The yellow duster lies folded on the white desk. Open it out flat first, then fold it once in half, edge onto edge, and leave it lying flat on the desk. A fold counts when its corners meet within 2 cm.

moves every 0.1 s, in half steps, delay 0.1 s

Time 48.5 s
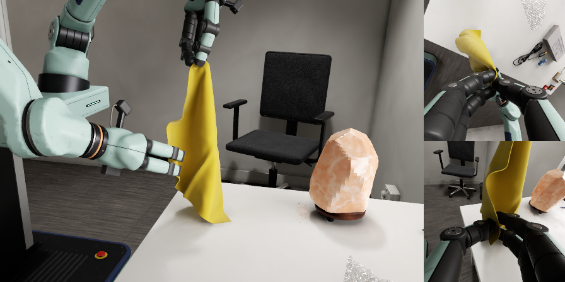C517 R483562427562549561576480438000t500492677i515508679m485507679e382465400 L498515448497585448548456425000t500507678i515493679m485493679e434448543

R520452449464502498500 L523510513492476494500
R522450451464502498500 L525512515492474494500
R526452455464500500500 L527514513490476494500
R532454460464500500500 L533514510490476496500
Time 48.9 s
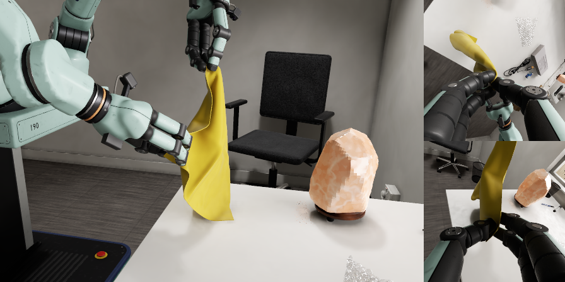C517 R489552416563562546576464446000t500492677i515508679m485507679e381452408 L503518451510581443559449438000t500507678i515492679m485493679e430442546

R540454466464498498500 L539516510488478497500
R545454472464498498500 L543518510488478497500
R547456474464498500500 L545518510486478499500
R551454473464498500500 L545518510486480499500
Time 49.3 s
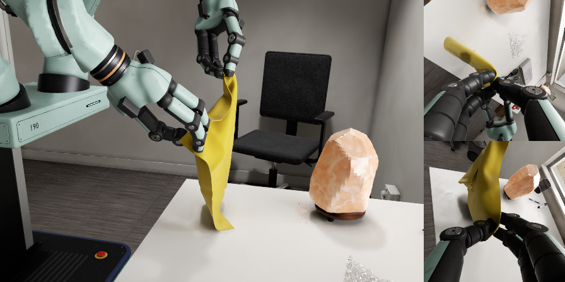C517 R497544410563571532576451457000t500492677i515508679m485507679e385445416 L512521452519576438567444451000t500507678i515492679m485493679e432442548

R551456473464498500500 L545520510486480499500
R549456476464498500500 L542518508488480497500
R549458478466498500500 L542518506488480497500
R553466479470498499500 L546516504486480499500
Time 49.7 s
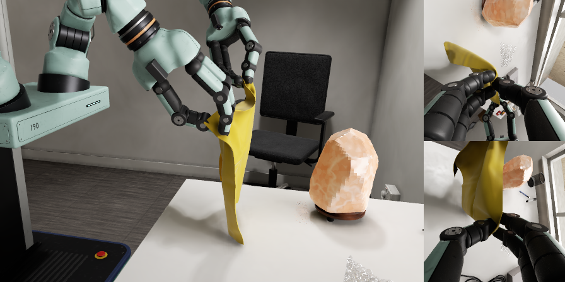C517 R509533403563576512576441474000t500492677i515508679m485507679e391440425 L523525454531569434573438469000t500507678i515492679m485493679e435444550

R555476483474498501500 L546516502486482499500
R555482487478500503500 L548514500488484499500
R556484489480500503500 L546510498488486497500
R552490491484500501500 L544510498488488497500
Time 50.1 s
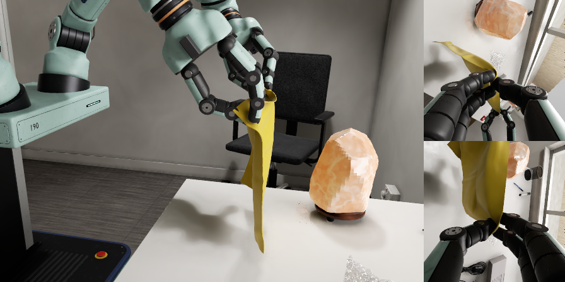C517 R520530400562578502578439484000t500492677i515508679m485507679e401441431 L532528454538563433574436482000t500507678i515492679m485493679e441448551

R546494492488500501500 L538508496490490498500
R538498492492500500500 L534504494494494498500
R532500494494500500500 L530504493496496496500
R528500493494500500500 L528504495496496496500
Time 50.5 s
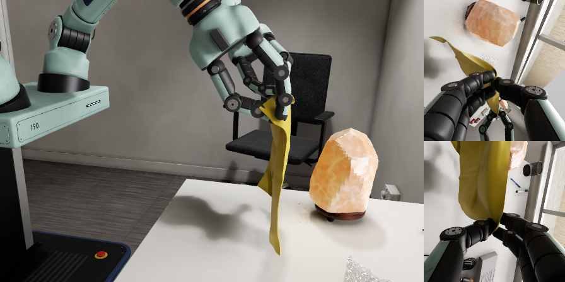C517 R529529398561579497578439488000t500492677i515508679m485507679e409445434 L541529453543559432574434490000t500507678i515492679m485493679e446453551

R526500497 L524502495496496498500
R514500499498500500500 L516500497
hold
hold
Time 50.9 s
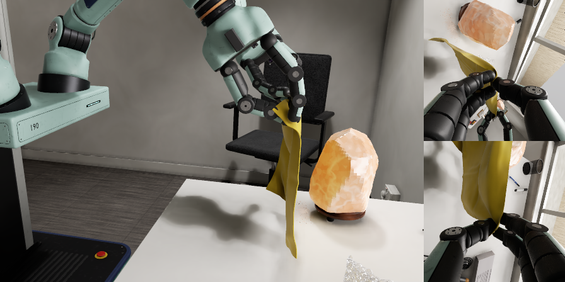C517 R532529398561579496578439489000t500492677i515508679m485507679e412447435 L544530452544558431574433492000t500507678i515492679m485493679e447456550

hold
hold
hold
hold
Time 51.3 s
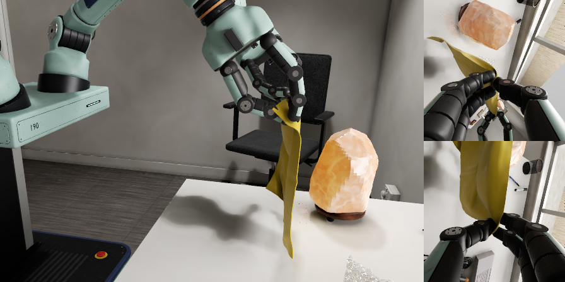C517 R532529398561579496578439489000t500492677i515508679m485507679e412447435 L543530452544557431574433492000t500507678i515492679m485493679e447456550

hold
hold
hold
hold
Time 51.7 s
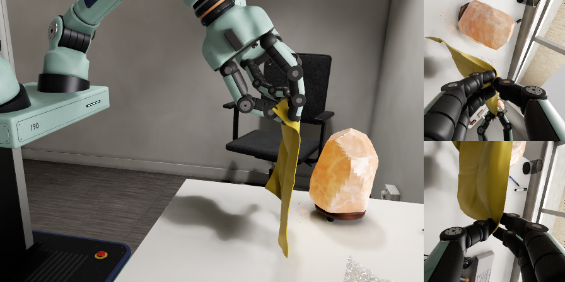C517 R532529398561579496578439489000t500492677i515508679m485506679e412447434 L543530452544557431574433492000t500507678i515492679m485493679e447456550

hold
hold
hold
hold
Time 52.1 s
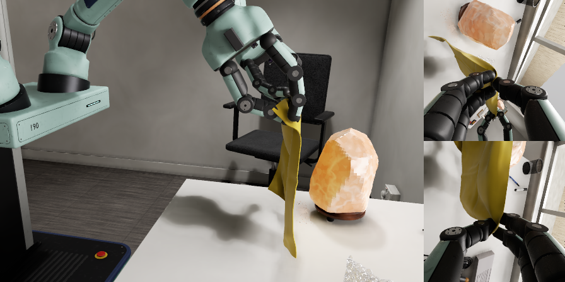C517 R532529398561579496578439489000t500492677i515508679m485506679e412447434 L543530452544557431574433492000t500507678i515492679m485493679e447456550

hold
hold
hold
hold
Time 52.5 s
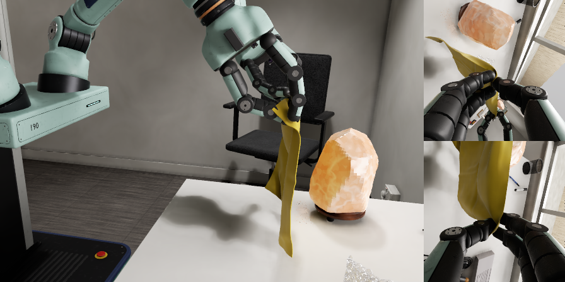C517 R532529398561579496578439489000t500492677i515508679m485506679e412447434 L543530452544557431574433492000t500507678i515492679m485493679e447456550

hold
hold
hold
hold
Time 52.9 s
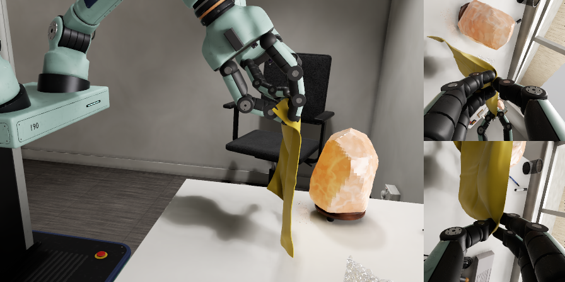C517 R532529398561579496578439489000t500492677i515508679m485506679e412447434 L543530452544557431574433492000t500507678i515492679m485493679e447456550

hold
hold
hold
hold
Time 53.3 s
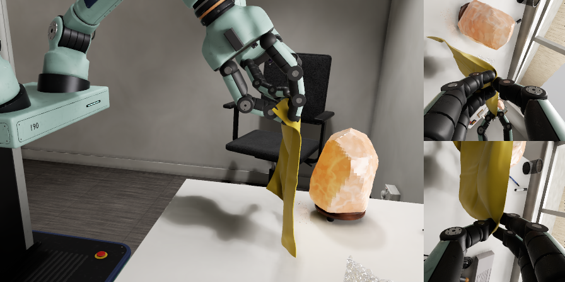C517 R532529398561579496578439489000t500492677i515508679m485506679e412447434 L543530452544557431574433492000t500507678i515492679m485493679e447456550

hold
hold
hold
hold
